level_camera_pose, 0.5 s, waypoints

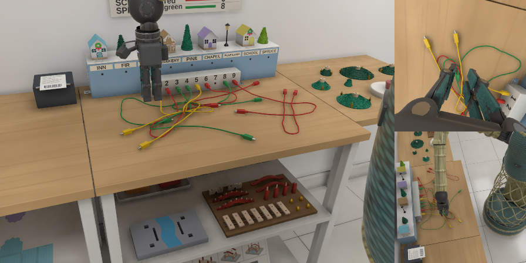R -120 394 883, 1 100 0, -26 0 97, 26. Camera 1299, 1 51 86, 100 -2 0
R470598471501600500474500597026

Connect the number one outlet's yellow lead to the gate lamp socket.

R450598454501600501438500579026
